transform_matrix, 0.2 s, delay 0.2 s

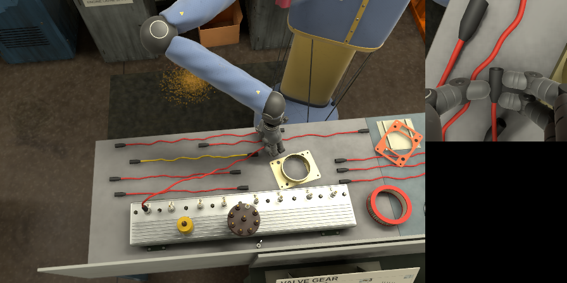R 582 -107 6, 3 6 -100, 62 78 6, 11, tips 0 -19 157, 15 16 160, -15 14 160. Base. Camera 1197 -87 1350, -38 -17 -91, -35 94 -3
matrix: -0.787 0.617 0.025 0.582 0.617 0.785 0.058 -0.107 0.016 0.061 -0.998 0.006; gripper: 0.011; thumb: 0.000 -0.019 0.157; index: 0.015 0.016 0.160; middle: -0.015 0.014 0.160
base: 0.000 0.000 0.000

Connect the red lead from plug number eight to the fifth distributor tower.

matrix: -0.786 0.617 0.027 0.582 0.618 0.784 0.061 -0.107 0.016 0.065 -0.998 0.022; gripper: 0.000; thumb: 0.000 -0.014 0.156; index: 0.015 0.011 0.158; middle: -0.015 0.010 0.158
